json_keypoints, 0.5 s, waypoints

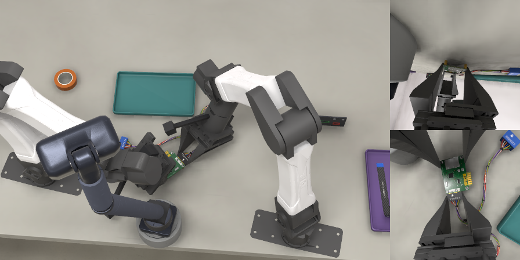R 176 -14 21, -36 28 -89, 61 79 1, 31. L 116 41 17, 55 -42 -72, 61 79 2, 49. Camera -443 -225 1396, 44 13 -89, 25 -97 -2
{"right": {"points": [219.1, -47.1, 128.4, 160.9, -33.9, 21.2, 192.0, 6.7, 21.5]}, "left": {"points": [49.9, 91.0, 103.6, 137.5, 68.3, 17.6, 95.2, 13.9, 16.5]}}

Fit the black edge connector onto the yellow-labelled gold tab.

{"right": {"points": [223.3, -49.6, 129.9, 169.4, -33.0, 22.0, 194.5, -0.4, 22.3]}, "left": {"points": [51.3, 89.3, 102.7, 136.3, 62.7, 17.1, 100.9, 15.7, 16.7]}}
